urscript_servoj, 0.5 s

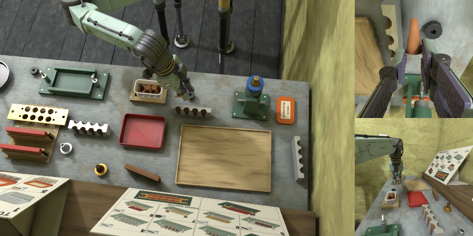R joints 58 95 -69 120 113 -87 -29, 623 96 91, 1 34 -94, -100 -8 -4, 19. Torso joints 534. Camera 1135 264 1130, -37 -15 -92, -21 97 -8
servoj([1.0080, 1.6637, -1.2047, 2.0893, 1.9758, -1.5230, -0.5092])
rq_move(215)
set_torso([0.534])

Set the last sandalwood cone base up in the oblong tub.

servoj([1.1662, 1.5176, -1.2645, 2.2052, 1.9324, -1.4989, -0.5632])
rq_move(219)
set_torso([0.535])
